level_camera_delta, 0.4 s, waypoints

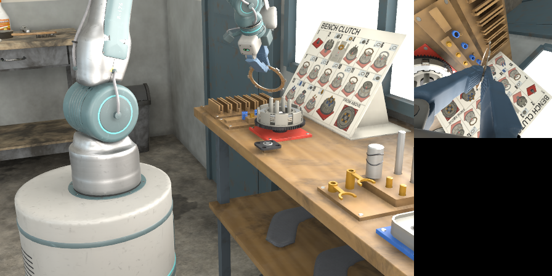R 156 282 1489, 27 82 50, 40 -57 72, 2. Base. Camera 437, -1 31 95, 100 3 0

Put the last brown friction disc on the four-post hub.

R517502448529462490498 B500500500
